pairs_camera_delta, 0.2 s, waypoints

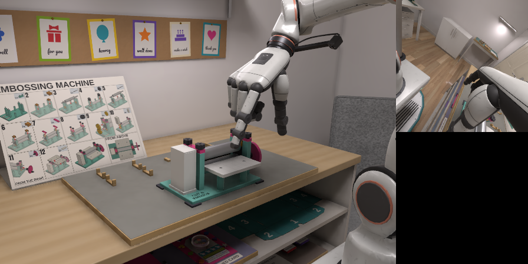R 140 5 799, -2 96 27, -75 17 -64, 99, tips 21 -15 175, 22 149 176, 9 61 105, -14 57 93, -30 55 84. Base. Camera 415, 2 -96 -27

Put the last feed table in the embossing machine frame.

done
